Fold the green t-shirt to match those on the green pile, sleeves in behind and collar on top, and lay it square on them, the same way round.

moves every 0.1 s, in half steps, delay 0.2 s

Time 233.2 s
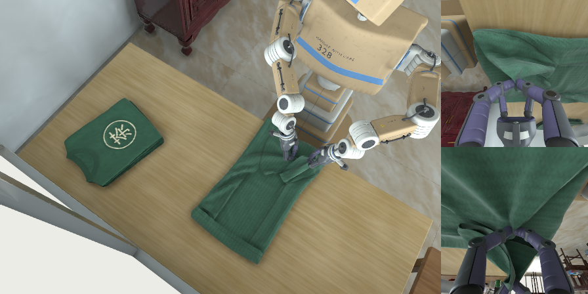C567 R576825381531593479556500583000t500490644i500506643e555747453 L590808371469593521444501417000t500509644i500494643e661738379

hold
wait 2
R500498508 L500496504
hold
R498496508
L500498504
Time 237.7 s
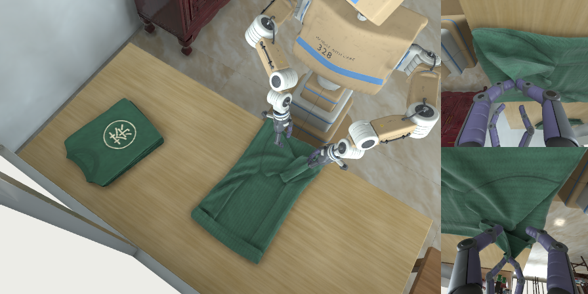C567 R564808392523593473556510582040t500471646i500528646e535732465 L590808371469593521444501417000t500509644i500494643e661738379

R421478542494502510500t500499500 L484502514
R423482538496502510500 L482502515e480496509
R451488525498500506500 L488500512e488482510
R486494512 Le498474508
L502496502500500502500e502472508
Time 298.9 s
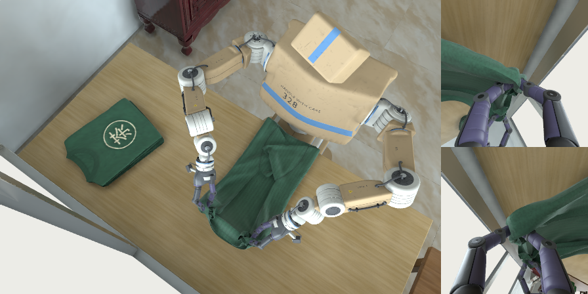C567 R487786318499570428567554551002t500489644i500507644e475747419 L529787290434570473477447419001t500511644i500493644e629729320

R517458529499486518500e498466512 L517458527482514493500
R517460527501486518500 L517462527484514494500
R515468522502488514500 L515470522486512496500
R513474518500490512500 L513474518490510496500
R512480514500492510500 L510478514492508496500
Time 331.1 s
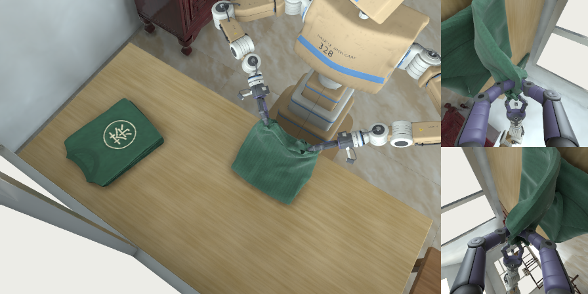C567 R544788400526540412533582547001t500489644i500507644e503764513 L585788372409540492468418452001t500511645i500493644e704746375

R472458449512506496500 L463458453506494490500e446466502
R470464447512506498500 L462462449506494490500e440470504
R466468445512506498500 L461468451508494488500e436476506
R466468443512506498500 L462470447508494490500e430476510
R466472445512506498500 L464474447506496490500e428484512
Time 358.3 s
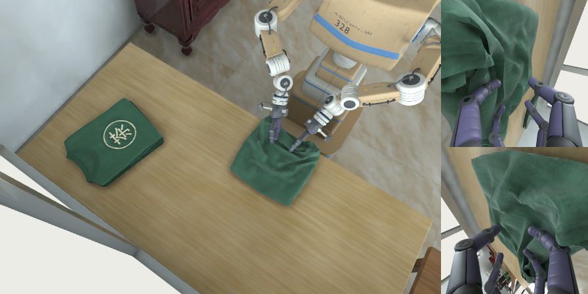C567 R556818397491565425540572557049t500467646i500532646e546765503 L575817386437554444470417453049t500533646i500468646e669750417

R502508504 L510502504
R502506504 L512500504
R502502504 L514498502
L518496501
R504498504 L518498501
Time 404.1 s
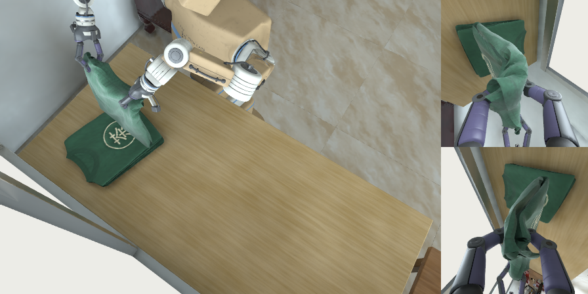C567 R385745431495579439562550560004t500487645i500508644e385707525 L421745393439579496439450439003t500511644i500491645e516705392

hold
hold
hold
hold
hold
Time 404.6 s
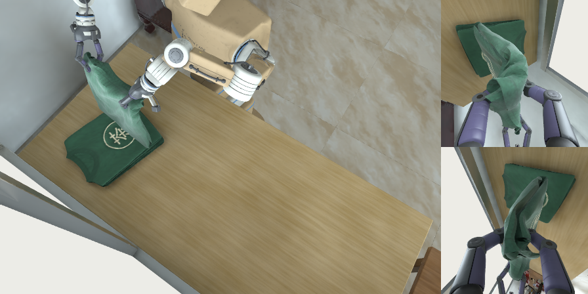C567 R385745431495579439562550560004t500487645i500508644e385707525 L422745393439579496439450439003t500511644i500491645e516705392

hold
hold
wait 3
R504498504 L504498504
R506498506
R508500510e502494508 L506500506
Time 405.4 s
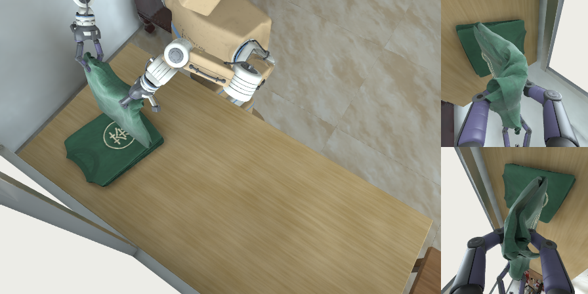C567 R385745431495579439562550560004t500487645i500508644e385707525 L422745393439579496439450439003t500511644i500491645e516705392

R510500512e504492512 L508500510
R510500514 L508500512
R512502514 L510502512
R514502516 L510502512
R513502518 L512504514
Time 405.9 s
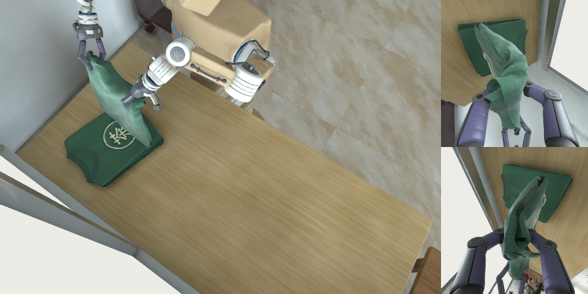C567 R386746434494579439562550560004t500487645i500508644e385706528 L423746395439579496439450439003t500511644i500491645e517705391

R515502520 L512504516
R517504523 L513504518
R519504525 L513504518
R519504525 L513506518
R517504525 L513506518
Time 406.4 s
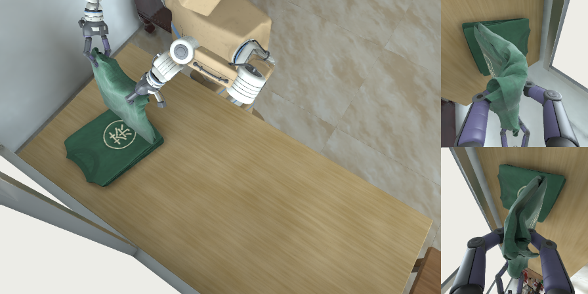C567 R390748438494579439562551560004t500487645i500508644e384706532 L425748399439579496439450439003t500511644i500491645e519706390

R517504523 L513504518
R517502523 L512504516
R515502520 L512504514
R514502516 L510502514
R512502514 L510502512
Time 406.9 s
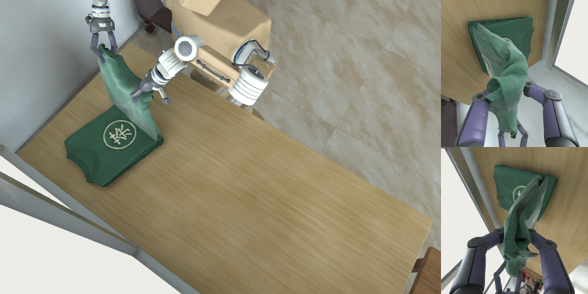C567 R394749444494579439562551560004t500487645i500508644e382707536 L428750404439579496439450439003t500511644i500491645e520706389

R512500514 L510502510
R510500512 L508500508
R508500508 L506500508
R506498506 L506500506
L504498504
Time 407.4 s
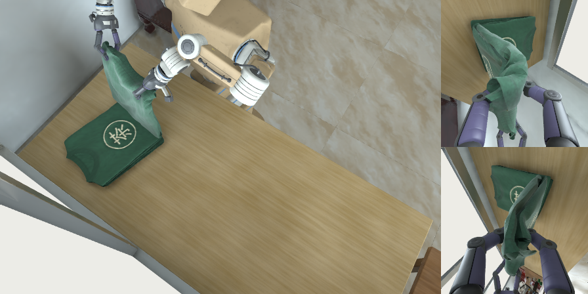C567 R397750448494579439562550560004t500487645i500508644e382708538 L430751406439579496439450439003t500511644i500491645e521707389

R504498504
hold
hold
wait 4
R502500500 L502502502
R502506500 L502506502
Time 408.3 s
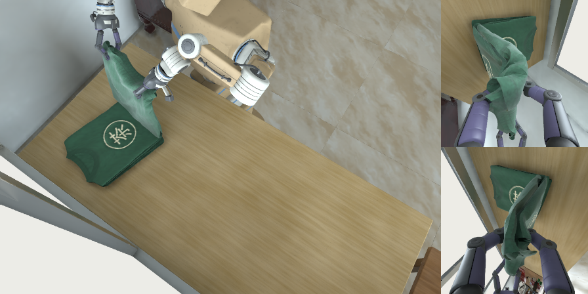C567 R397750448495579439562550560004t500487645i500508644e381708539 L430751407439579496439450439003t500511644i500491645e521707389

R502512502 L502510500
R502514502 L502512500
R502516502 L502516502
R500516500 L502518502
R496518496 L500518500
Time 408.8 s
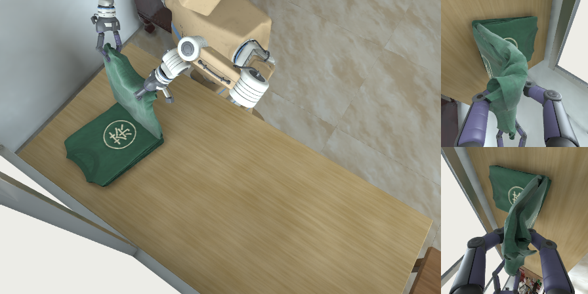C567 R397754448495579439562550560004t500487645i500508644e380709539 L430754406439579496439450439003t500511644i500491645e521708388

R490520490 L496520494
R482520483502500498500 L490520488
R479518477e494508484 L484518484502500498500
R477518477 L481520481
R479516479 L481520481
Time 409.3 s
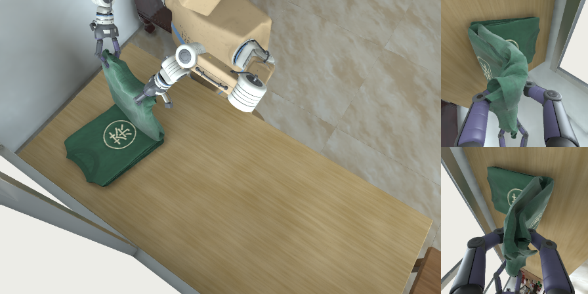C567 R394759445495580440563549561004t500487645i500508644e378712537 L428760404439579496439450438003t500511644i500491645e520711386

R479518479500500500500 L482520483500500500500
R481518479 L484516484
R483518481 L486518484
R483518481500500500500 L486518484502500500500
R481520481 L484520484
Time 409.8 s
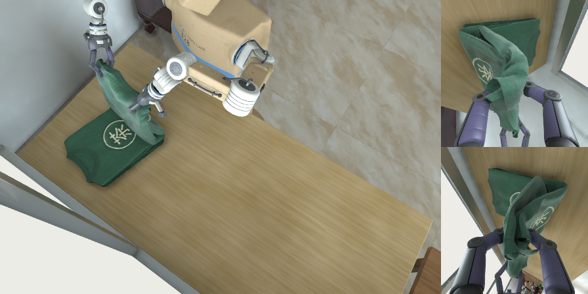C567 R388765439496580441563549561004t500487645i500508644e377715532 L423766399440580497438452438003t500511644i500491645e516715385

R481520481500502498500 L485518482
R481520481 L484518484500500500500
R481518481500500500500 L484518484
R481520481 L484520484
R483518481500500500500 L484520484500500500500
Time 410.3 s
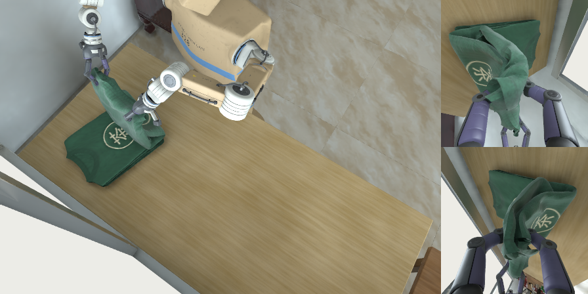C567 R382771433496581441563547561004t500488645i500508644e376719528 L418772394441580498438453438003t500511644i500491645e513718383

R483518481 L484518484
R483520481 L484518484500500498500
R483518481500500500500 L486516486
R482516483 L486516488
R486514486500500498500 L488514488
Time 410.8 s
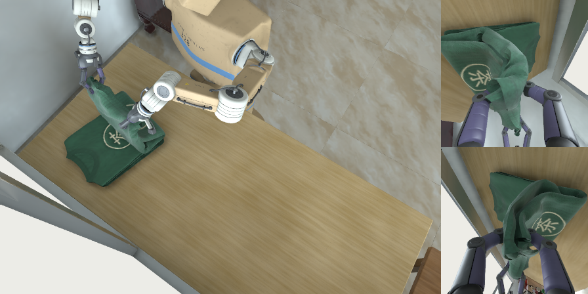C567 R377777428497581442563547562004t500488645i500508644e375722523 L413778389442581498437454437003t500511644i500491645e508722383

R488514488 L490512490502500500500
R490510490500502500500 L492510492
R492508494 L494508494
R494506496 L496504494
R496504496 L496502496
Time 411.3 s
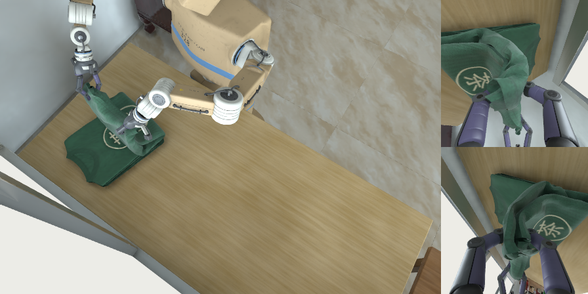C567 R373781424497581442564546562004t500488645i500508644e375725519 L410782386442581499437454437003t500511644i500491645e505725383

hold
hold
hold
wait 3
R500500500 L500500500
R498502496 L498504496
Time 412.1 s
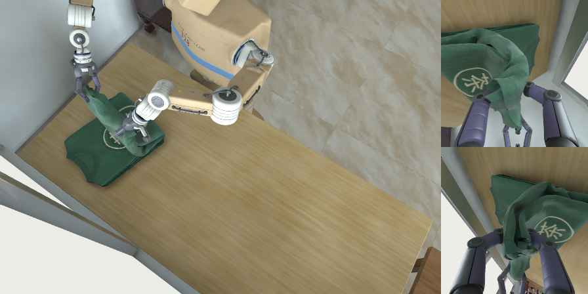C567 R372783423497581442564546561004t500488645i500508644e375726518 L409783385442581499437454437003t500511644i500491645e504726383

R496506494 L496506494
R494508492 L494508492
R490512490 L492510492
R488514490502500498500 L488514490500500500500
R486518488 L486516486
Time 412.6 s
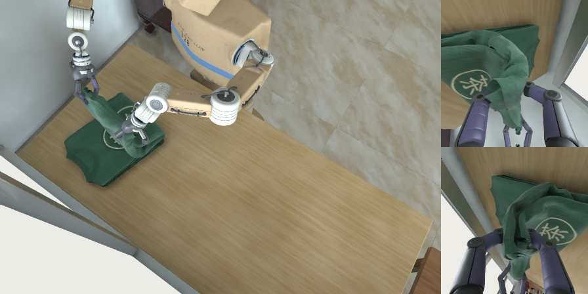C567 R370785421497581442564546562004t500488645i500508644e375727517 L407785384442581499437454437003t500511644i500491645e503727383

R486518484 L486520484
R487520482 L486520484502500498500
R484522484 L484520484
R484522484500500500500 L484522484
R484522484 L484522486
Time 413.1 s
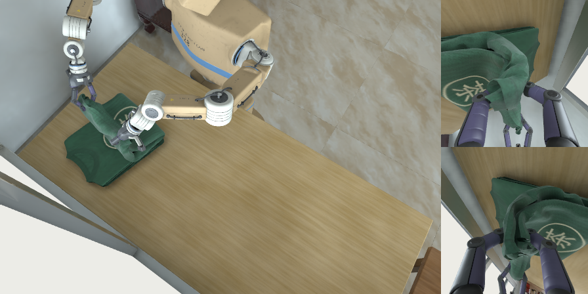C567 R366790416498582443564545562004t500488645i500508644e377730512 L403790379443582500437456436003t500511644i500491645e499730384

R484522486 L484520486
R484522486 L486522486
R486522486 L486522486
R486522486 L486522486
R484522486 L486522486
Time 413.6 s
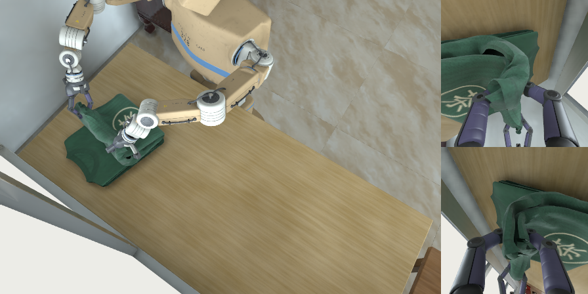C567 R361797411499582443564544562004t500488645i500508644e379735505 L398797375443582500436456436003t500511644i500491645e493735387

R484522486 L486524486
R486526488 L486524488
R488524488 L488524488
R488524488 L488522488
R488524488 L488524488
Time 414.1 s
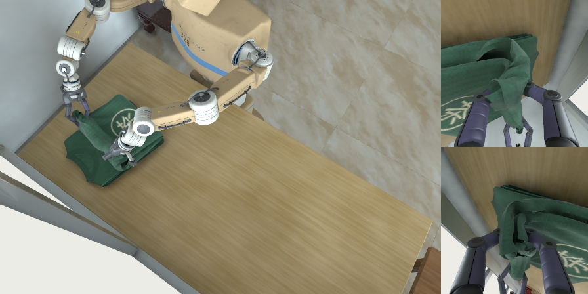C567 R356805407499582443564544563004t500488645i500508644e382740498 L393805370443582500436456436003t500511644i500491645e487740390

R488524490 L490522490
R490518492 L492518492
R494512496 L494514494
R496510496 L496510496
R498506498 L498506498
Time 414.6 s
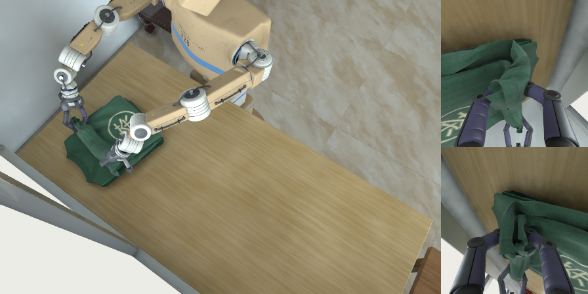C567 R352811403499582443564544563004t500487645i500508644e389748489 L389811366443582500436456436003t500511644i500491645e479747397

R500504500 L502504500
hold
hold
hold
R506498508
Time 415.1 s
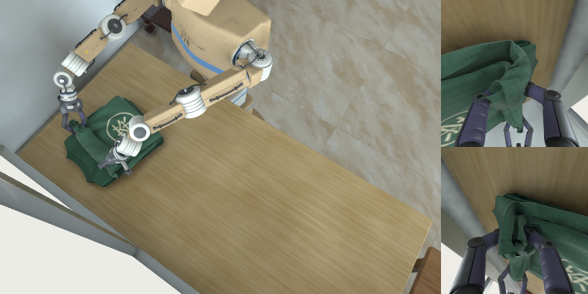C567 R351813401499582443564544562004t500487645i500508644e394753485 L388813365443582500436456437003t500511644i500491645e475752403

hold
hold
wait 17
R510496510 L510498508 B502500500
R512496514 L514498510 B504500500
R514498516 L516498512 B507500500
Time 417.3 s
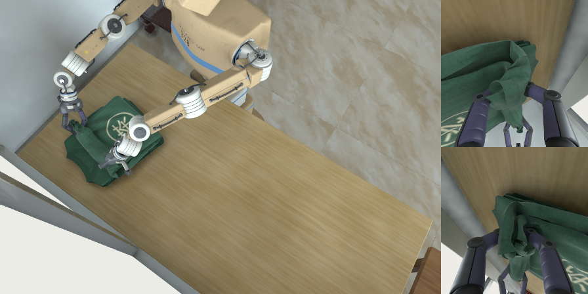C567 R351813401498582443564544562004t500487645i500508644e394753485 L388813365443582500437456436003t500511644i500491645e475752402

R517498519 L520496517 B509500500
R519498519 L521496519 B510500500
R519496521 L521496519 B509500500
R519494519 L520496517 B509500500
R516496516 L516498514 B507500500
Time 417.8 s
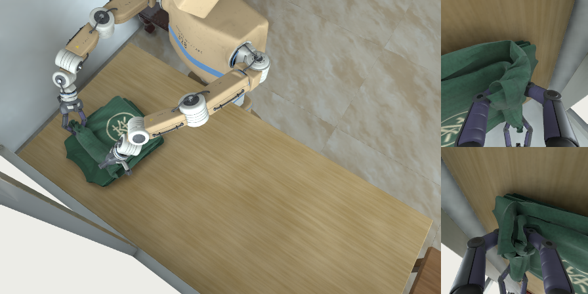C567 R351813401498582443564545562004t500487645i500508644e385749488 L388813365443582500437456436003t500511644i500491645e478748393

R512498512 L510498510 B504500500
R508498508
hold
L506498504
hold
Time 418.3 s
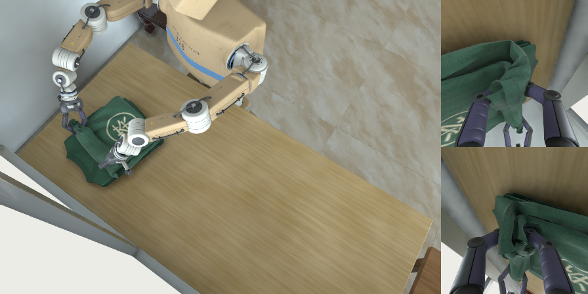C567 R351813401498582443564545562004t500487645i500508644e378748492 L388813365443582500437456436003t500511644i500491645e480747386

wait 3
R504496504
hold
R502496502t500521489i500474485 L502496500t500481491i500529483
R496492496t500513495i500485493 L496490494498502500500t500489495i500518491
R492486494500500502500t500499500i500502501 L492486492t500502500i500499499
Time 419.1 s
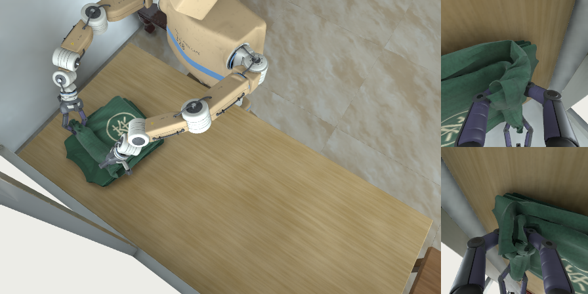C567 R351813401498582443564544562004t500487645i500508644e378748491 L388813365443582500437456436003t500511644i500491645e480747386

R494488496t500493501i500511503 L496488494496500500500t500508502i500491502
R498492500498500502500t500490501i500515503 L500492498t500511502i500487502
R500494500498500504500t500491501i500514502 L502496498498500502500t500511502i500487502
R500496502t500493500i500510501 L500496500t500508500i500491500
R502496502498500502500t500497500i500504500 L502496500498500502500t500503500i500496500
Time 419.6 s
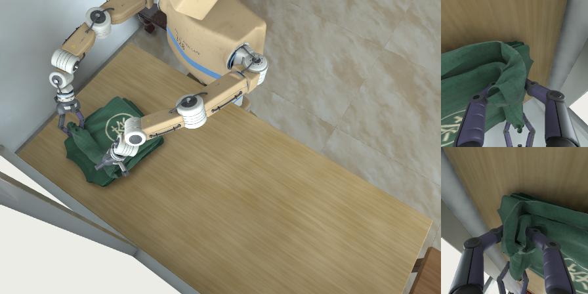C567 R349811399498582443564546562023t500479646i500519647e383748486 L386811363443582499436455438022t500520646i500481647e476747390

R502494502t500497500i500503500 L502496500498500502500t500503500i500497500
R500494502498502502500t500498500 L502494500498500502500t500502500
R500496500t500498500 L500494500498500502500i500497500
R500498502498500502500 L500496498498500504500i500498500
R500496500496500504500t500498500i500502500 L498498496498500504500t500502500i500498500
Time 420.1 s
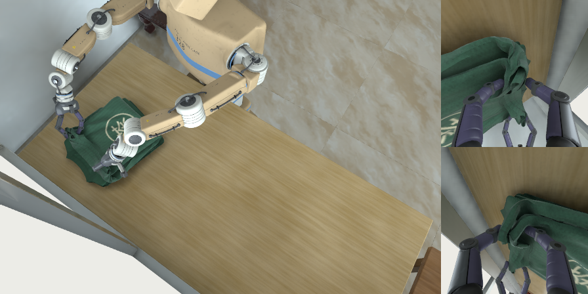C567 R347810398496581441563547561036t500473646i500526647e384748485 L385810362442581498437453439036t500527646i500474647e475747391

R496494498496500504500 L496496492496498504500
R494496496496500506500t500497500i500503500 L492496492494500504500t500503500i500497500
R494496494494500506500 L490498490494500506500i500498500
R492496494492500508500i500502500 L490494490494500508500t500502500i500498500
R492494494492500508500 L492494492494500508500
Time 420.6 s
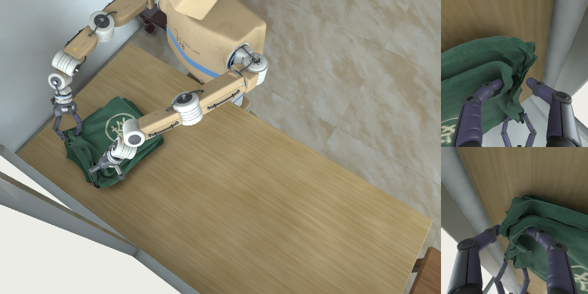C567 R345810395493579439561552560042t500470646i500529647e386750483 L381810358439579495438449441042t500530646i500471647e473749394

R496494496494500506500t500499500i500501500 L494496494494500508500i500499500
R498496496494500506500 L496496496494498508500i500499500
R498498496494500508500i500501500 L498496496492498508500t500501500i500499500
R496496498492500508500 L498496496492500506500i500499500
R498496498492500508500t500499500i500501500 L498496496494500506500t500501500i500499500e504508496
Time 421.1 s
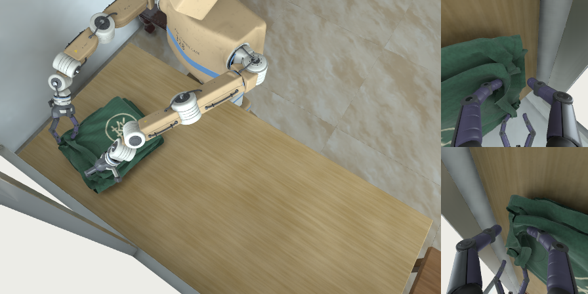C567 R342809392489575434558559557045t500469646i500530647e386751483 L377809355434574490442441443044t500531646i500470647e471752397

R496496500494502508500 L496496500494500508500
R498496498494500508500 L500496498494500508500t500501500i500499500
R498496496492500506500 L500494496494500508500
R498496496492500506500 L498494498492500508500
R498496498494500506500 L498496498492500508500
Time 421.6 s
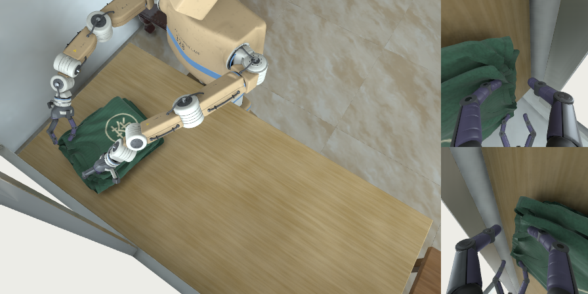C567 R339809390484569430554566553047t500468646i500531647e382753486 L375809353430570486446435447047t500532646i500469647e473753394

R498496498494500508500 L498498496494500508500
R496496498492500508500 L496498496494500508500
R496496496492500508500 L496496498494500508500
R496498496494500506500 L498496498494500508500
R498498496494500506500 L500496496494500508500
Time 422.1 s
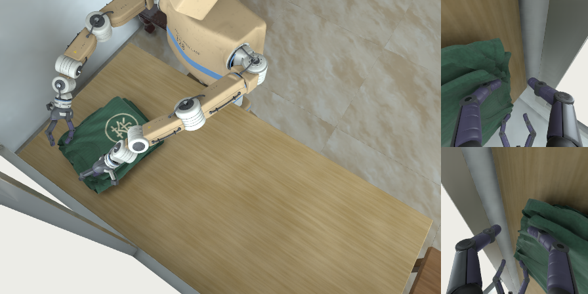C567 R337809387480563425549572548047t500468646i500531647e381755488 L372809351425564482450428452047t500532646i500468647e474754392

R500496498494500506500 L500496496494500506500
R500496500494500506500 L500496500494500504500
R502496502 L500496502496500504500
R502496504498500502500 L504498502498500504500
hold
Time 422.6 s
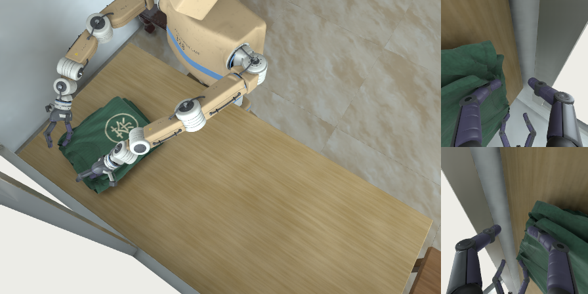C567 R336809385477558422546577544047t500468646i500531647e381757488 L370809349422559479454423456047t500532646i500468647e475756392

hold
hold
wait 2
R506490506 L508488504
R506482506498500502500 L508480506498500502500
R508472508496502504500 L510472506
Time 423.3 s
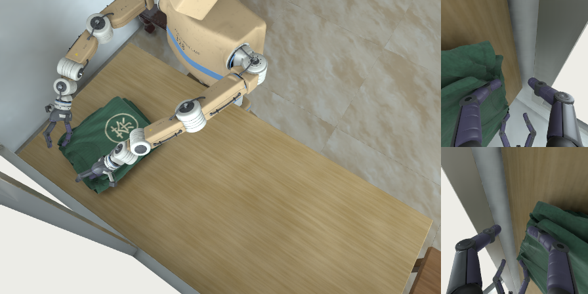C567 R335809385476558422545578544047t500468646i500531647e381757488 L370809349421558478455422456047t500532646i500468647e475757392

R508466510 L512468508498500502500
R510462512500500502500 L514462510498498500500
R516460514504500500500 L518460513500498498500
R519454521508502496500 L524454517502498492500
R523452529510504494500 L531452521504496488500
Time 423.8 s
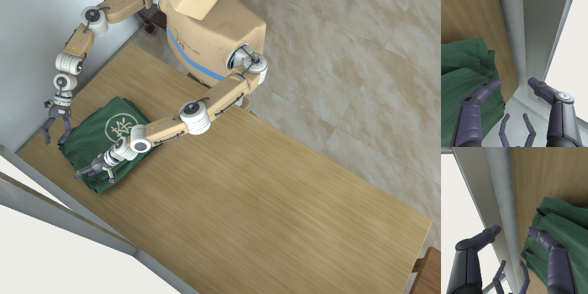C567 R336801386474557422544579543047t500468646i500531647e376753493 L371801350421557477456421457047t500532646i500468647e479751387

R529454535512506492500 L535454527506496488500
R533456539514504492500 L539454531508496486500
R533458539514504492500 L539458533508496486500
R533460539514504492500 L539460533506496486500
R533464537516504492500 L539464531506496484500
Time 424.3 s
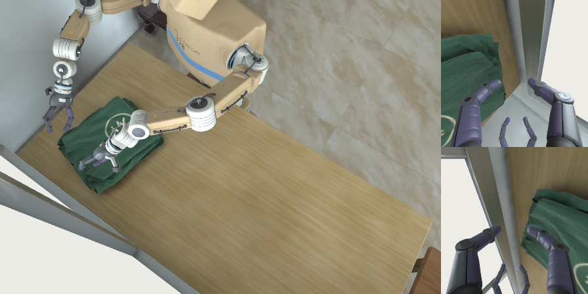C567 R343790394475565429550572548047t500468646i500531647e374742498 L380790356428565477450428451047t500532646i500468647e485739384

R531466535516504492500 L535464529509494482500
R531466533518504491500 L533466529509494480500
R529468531520506491500 L531468529509496480500
R529468531520506491500 L533470529509496480500
R529470531520504491500 L533472527509496480500
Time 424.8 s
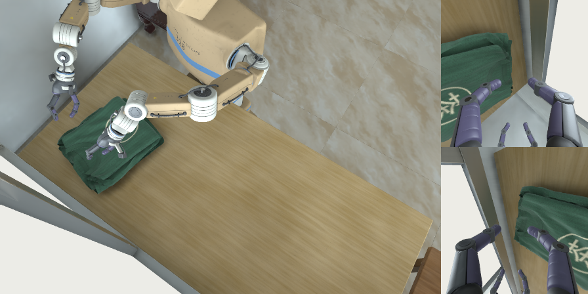C567 R351781403477577440557560556047t500468646i500531647e376731500 L389781364440577479443440445047t500532646i500468647e486728387

R529472531520504491500 L531472527509496480500
R529476529520504493500 L531474527507496480500
R529478527518504493500e549470471 L529478527507496482500
R527480527516504492500e547472475 L527480525507496482500
R521484525514504494500e541482475 L523484521506496486500
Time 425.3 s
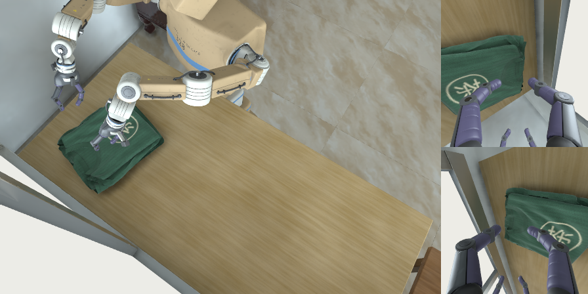C567 R358774411482588456564545563047t500468646i500531647e385722493 L397774371455588483435455439047t500532646i500468647e482720396

R517488521510502496500 L519488519504496490500
R516492514508502496500 L518492515502498490500
R512494512506502498500 L514494512502500492500e487500524
Le496500510
R506498506502500500500e508502494 L510500502
